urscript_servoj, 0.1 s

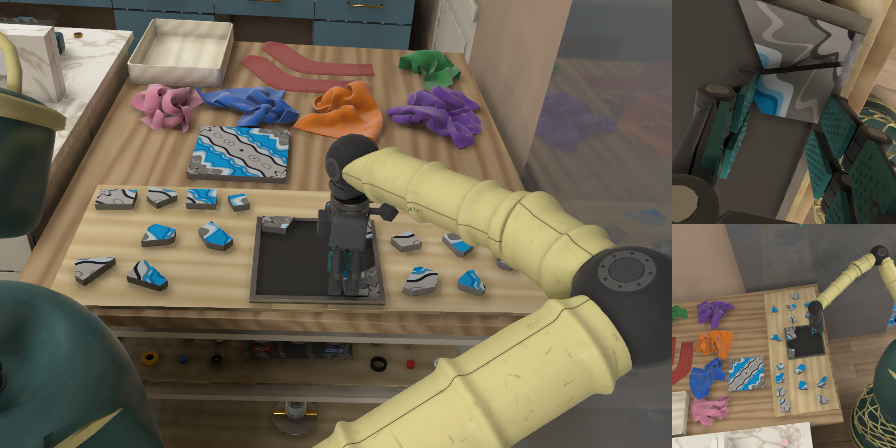R joints 121 30 69 114 113 76 -56, 625 -7 867, 0 0 -100, -75 -66 0, 47. Torso joints 422. Base. Camera -63 -492 1615, 64 47 -60, 63 -77 6
servoj([2.1131, 0.5267, 1.2043, 1.9843, 1.9760, 1.3301, -0.9736])
rq_move(149)
set_torso([0.422])
set_base([0.000, 0.000, 0.0000])

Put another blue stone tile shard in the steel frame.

servoj([2.1086, 0.5322, 1.1982, 1.9930, 1.9669, 1.3217, -0.9713])
rq_move(168)
set_base([0.000, 0.000, -0.0002])
